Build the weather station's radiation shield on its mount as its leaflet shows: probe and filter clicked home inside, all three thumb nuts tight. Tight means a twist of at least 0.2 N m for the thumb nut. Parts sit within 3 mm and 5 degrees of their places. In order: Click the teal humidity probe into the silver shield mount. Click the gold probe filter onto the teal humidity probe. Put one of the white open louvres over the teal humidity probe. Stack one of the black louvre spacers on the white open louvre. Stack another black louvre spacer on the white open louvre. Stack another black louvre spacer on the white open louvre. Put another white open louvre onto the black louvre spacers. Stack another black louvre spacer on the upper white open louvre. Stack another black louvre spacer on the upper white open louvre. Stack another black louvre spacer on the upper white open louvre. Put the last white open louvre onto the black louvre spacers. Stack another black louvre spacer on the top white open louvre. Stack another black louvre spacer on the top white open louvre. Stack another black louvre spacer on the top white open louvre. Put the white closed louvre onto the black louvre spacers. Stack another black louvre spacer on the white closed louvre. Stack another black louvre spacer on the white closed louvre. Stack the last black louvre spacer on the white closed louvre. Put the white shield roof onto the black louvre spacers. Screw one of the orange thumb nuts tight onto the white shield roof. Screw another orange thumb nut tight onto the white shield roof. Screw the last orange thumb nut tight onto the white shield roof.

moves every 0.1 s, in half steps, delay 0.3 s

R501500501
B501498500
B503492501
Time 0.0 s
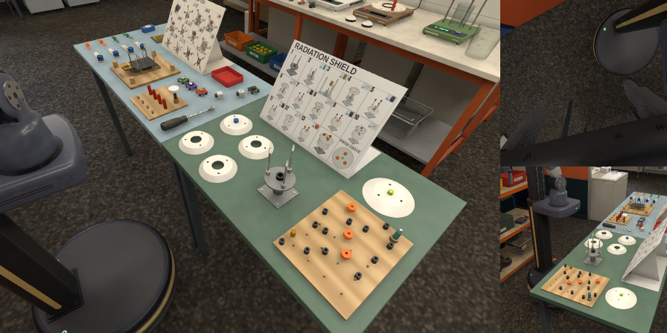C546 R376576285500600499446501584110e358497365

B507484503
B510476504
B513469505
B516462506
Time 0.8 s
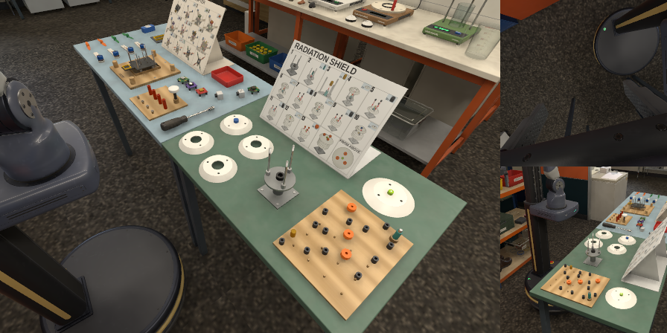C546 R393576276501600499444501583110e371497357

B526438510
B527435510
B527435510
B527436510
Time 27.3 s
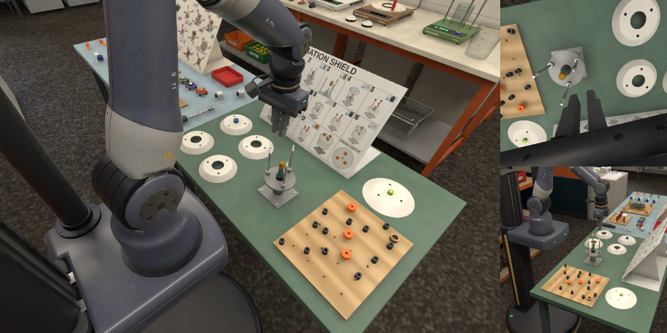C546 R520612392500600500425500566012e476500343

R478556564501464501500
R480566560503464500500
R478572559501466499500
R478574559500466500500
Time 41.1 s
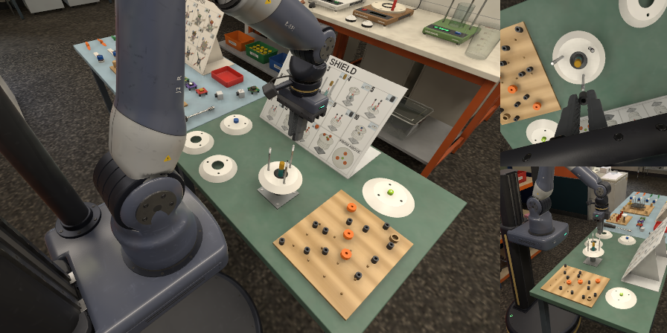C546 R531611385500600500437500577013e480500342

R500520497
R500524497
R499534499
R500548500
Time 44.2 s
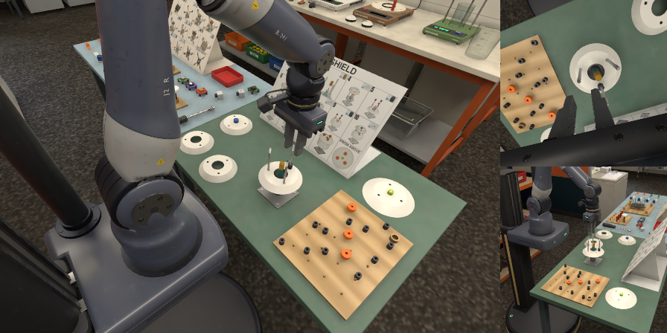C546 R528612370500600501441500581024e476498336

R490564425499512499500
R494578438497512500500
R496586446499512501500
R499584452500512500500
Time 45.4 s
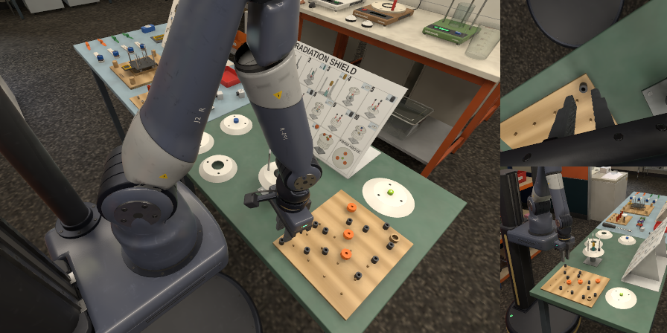C546 R523648336500600500458500591024e502508332

R499508499
R499520499
R499530499
R500534497
R500526497
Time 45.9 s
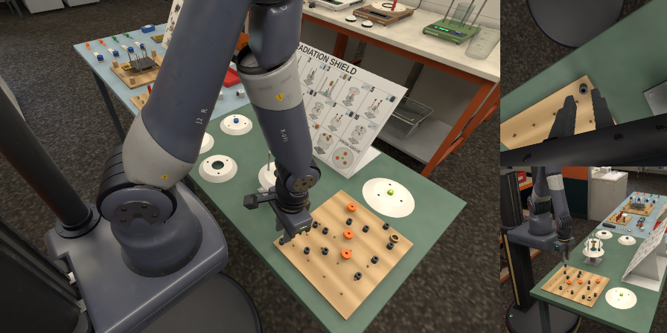C546 R523649336500600500458500591024e503508332

R500518500
hold
hold
R499500499
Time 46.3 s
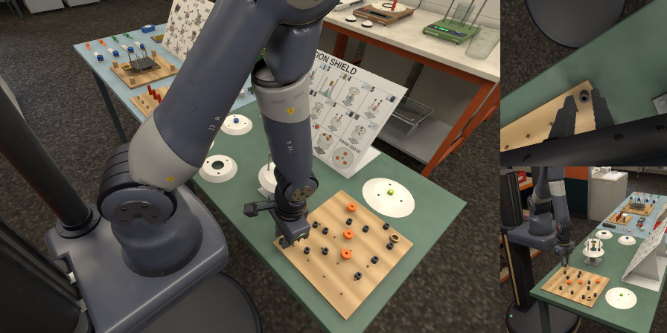C546 R523656336500600500458500591024e510513334

R499500499500500500485
hold
hold
hold
hold
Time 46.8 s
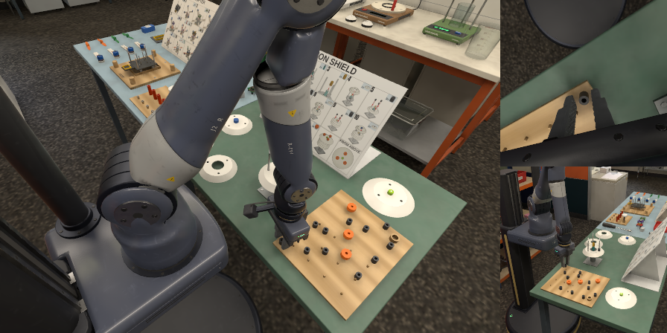C546 R523656336500600500458500591024e512515334

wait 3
R500484500
R499464501
R498436510
R499416520
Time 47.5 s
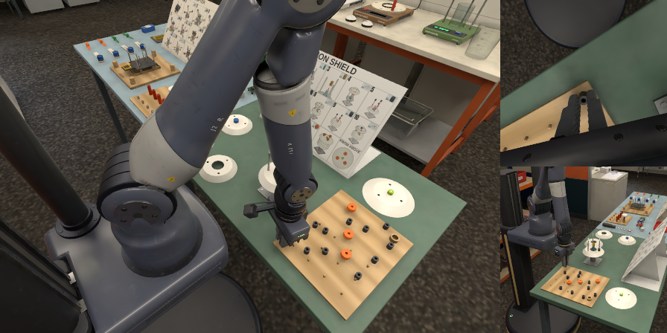C546 R523656336500600500458500591013e512514334

R502408534
R501408545
R500408552
R501408557
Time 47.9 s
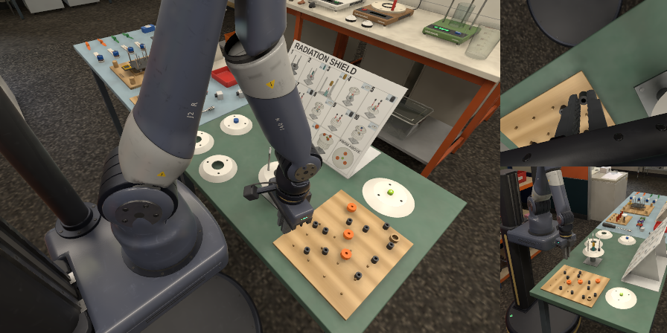C546 R523644338500600500458500591013e497505332

R498414565
R490426575
R483448587
R477468595
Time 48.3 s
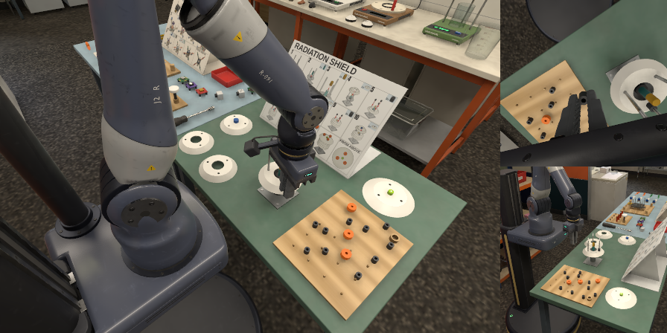C546 R523621351501600500458501591013e476498330

R474484595
R475496584
R481500562
R489502538
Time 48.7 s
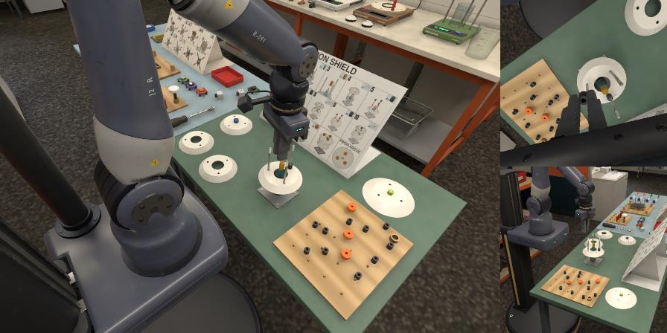C546 R519611370500600499458501591013e469496331

R494502517
hold
hold
hold
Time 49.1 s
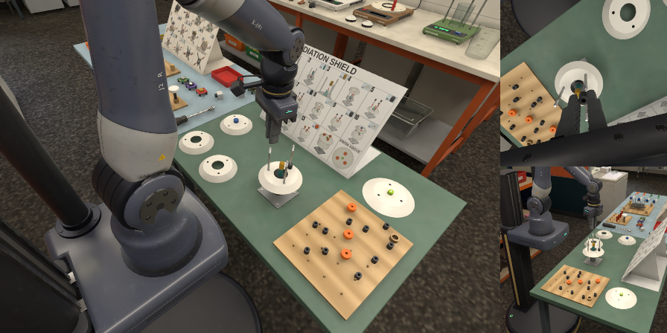C546 R515611382500600500458500591013e470497336

R501512499
R501526499
R500526500
R500522500
R500526497
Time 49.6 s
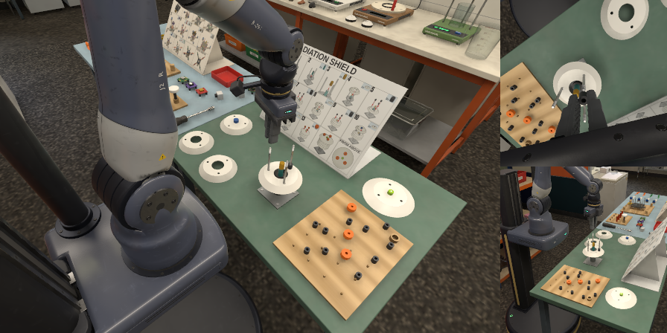C546 R515612382500600500458500591013e471497337

R500534497
R499548499
R500560500
R500564500
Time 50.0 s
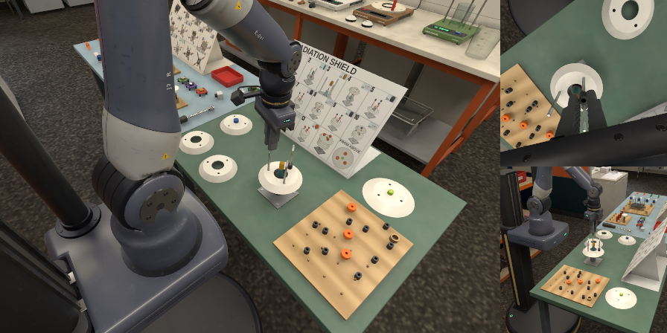C546 R515618382500600500458500591013e474499340

R499560499
R499544499
R500526497
R500512497
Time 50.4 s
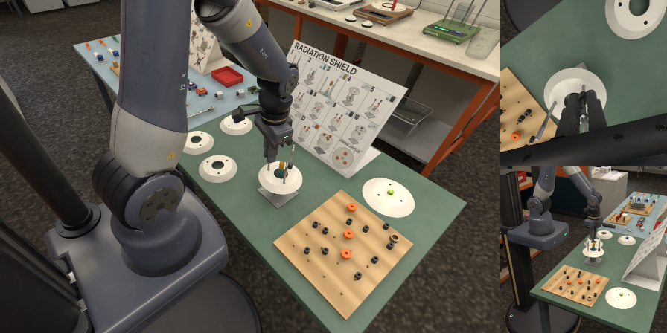C546 R516630382500600500458500591013e482502348

hold
hold
hold
R500498500500500500510
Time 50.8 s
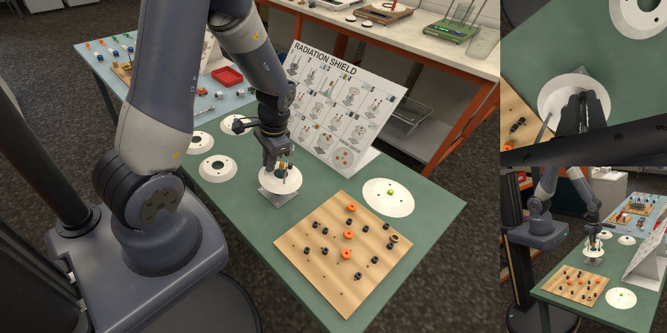C546 R515637382500600500458500591013e486505352

R500500500500500500508
hold
hold
R500498497
hold
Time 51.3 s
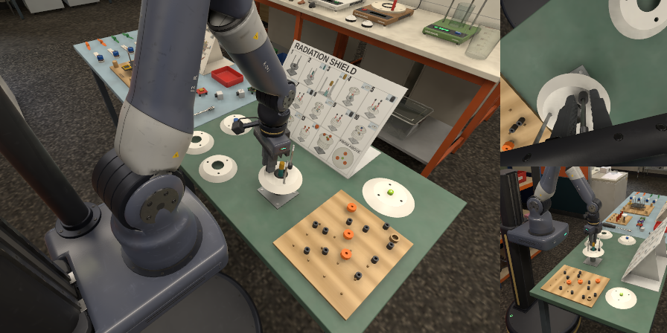C546 R515637382500600500458500591023e486505352

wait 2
R500480500
R500458500
R499430499
R502408496500500500503
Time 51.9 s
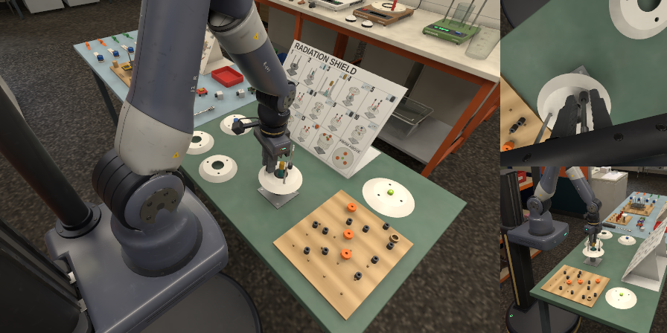C546 R515637382500600500458500591021e486505352

R509404483500498500500
R520420465500494500500
R535452440500486500500
R548484417499480501500
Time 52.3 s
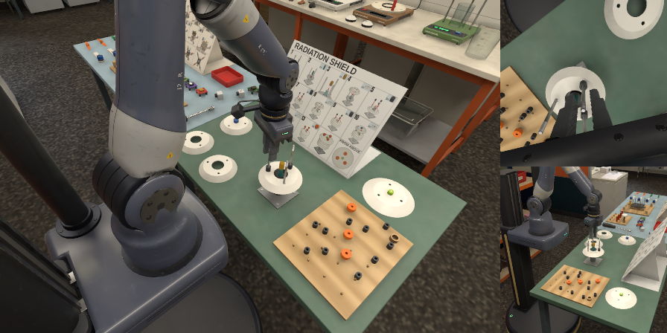C546 R516623382500600500458500591021e477500343

R551508408499478501500
R548518408500478500500
R543534411499476499500
R538550412499474499500
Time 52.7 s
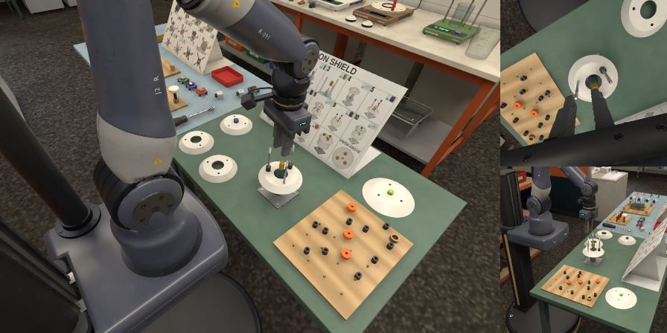C546 R522611370500600500449500586024e471497333

R529566423500476500500
R525578427499476501500
R521584431497476500500
R518584437499478499500
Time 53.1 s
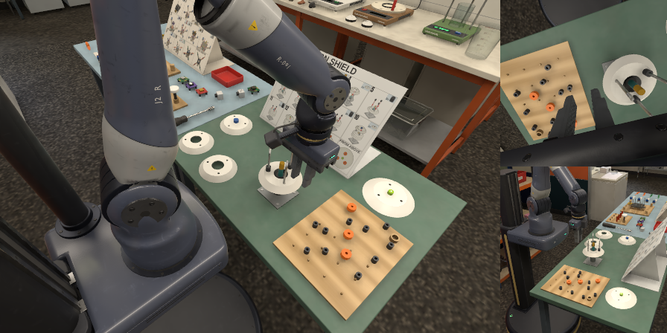C546 R532618351500600501435500576024e478498330

R513580447499480499500
R510570461499484499500
R505554476
R502534490
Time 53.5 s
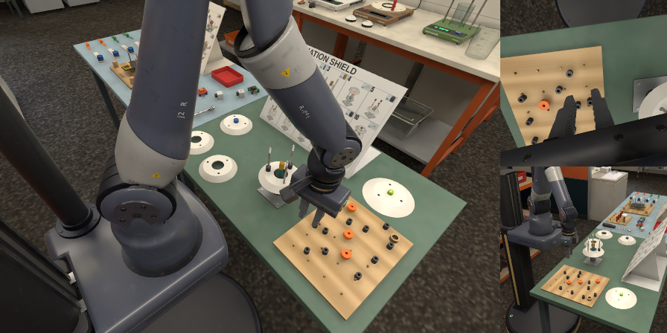C546 R537636336499600500423499564024e496504329

R500518497
hold
hold
hold
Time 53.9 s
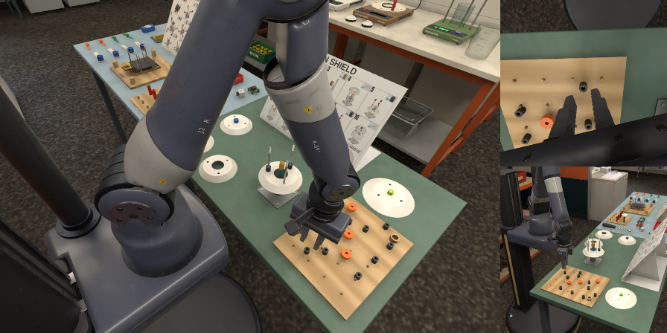C546 R538647330500600500419500558024e507511327

R497508500
R499518499
R499528499
R499532499
R499526499
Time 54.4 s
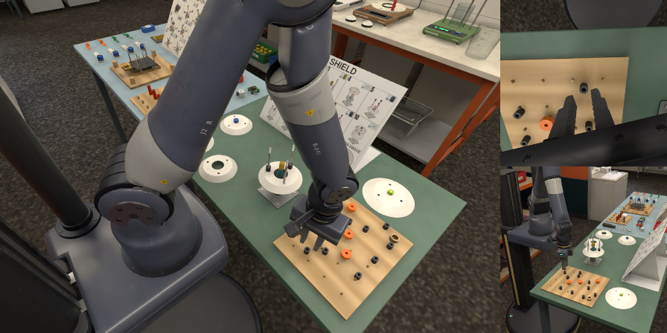C546 R538649330500600500419500558024e509512328

R499518499
hold
hold
R500498500500500500485
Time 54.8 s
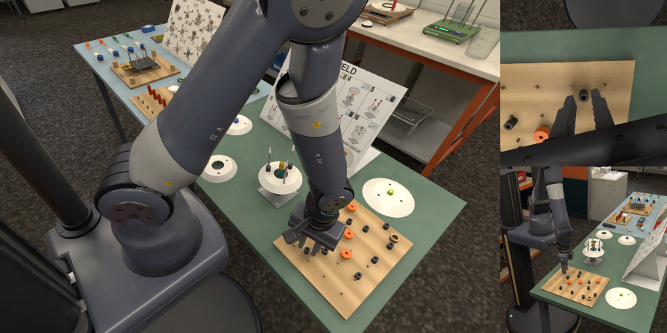C546 R538655330500600499419500558024e514516328

hold
hold
R499500499
hold
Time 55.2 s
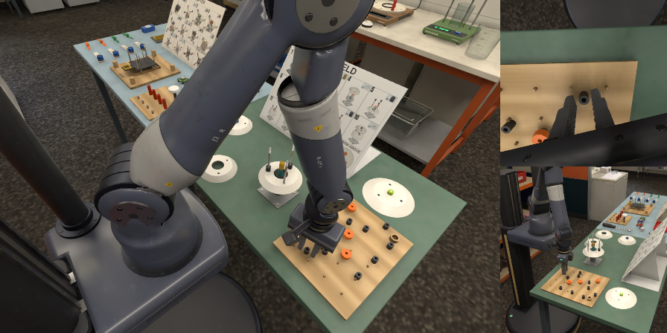C546 R538656330500600499419500558022e515517328

hold
R497486500
R499468501
R498446507
R494428517
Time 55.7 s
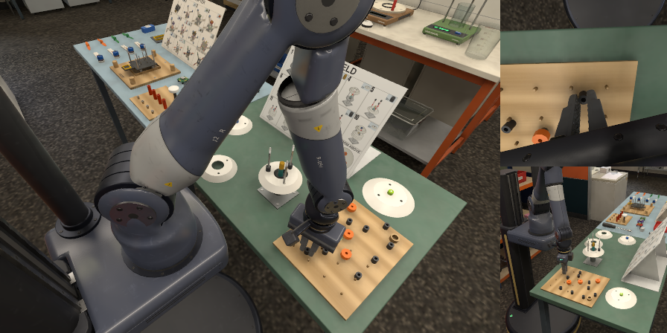C546 R538656330500600500419500558013e515517328

R489420535
R484422550
R484422559
R482422560
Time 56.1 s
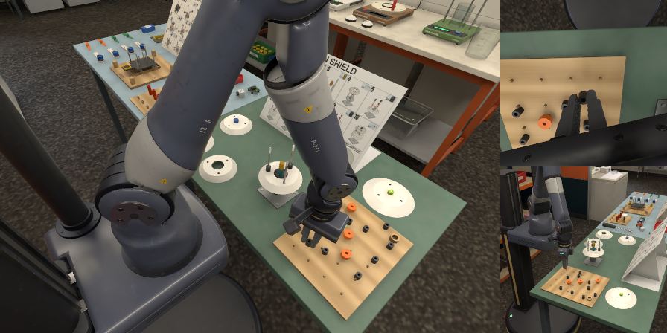C546 R538645332500600499419500558013e505509328

R482424557
R482426560
R481436567
R476444574
